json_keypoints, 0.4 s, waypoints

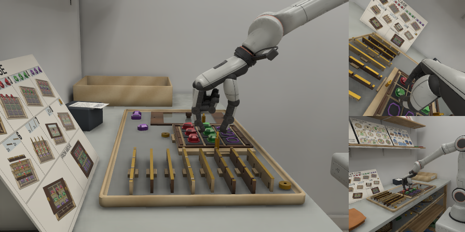R 586 -4 74, 1 0 -100, 100 -3 1, 22, tips 21 36 177, 21 96 179, 9 62 102, -14 57 93, -30 57 82. Base. Camera 765 954 332, -7 -97 -23, -100 7 2
{"arm": {"points": [584.9, -3.9, 194.3, 565.3, -3.0, 74.1, 607.0, -4.1, 74.5], "thumb": [21.5, 36.3, 176.8], "index": [21.1, 96.5, 178.6], "middle": [9.0, 62.2, 101.9], "ring": [-14.4, 56.8, 93.3], "little": [-30.4, 56.6, 81.8]}, "base": [0.0, 0.0, 0.000]}

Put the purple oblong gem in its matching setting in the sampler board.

{"arm": {"points": [652.0, -63.4, 202.0, 635.0, -55.4, 81.8, 672.5, -71.6, 82.3], "thumb": [21.6, 37.0, 176.7], "index": [20.8, 95.5, 178.5], "middle": [9.1, 62.2, 104.9], "ring": [-14.6, 56.8, 93.4], "little": [-29.9, 55.6, 83.9]}}
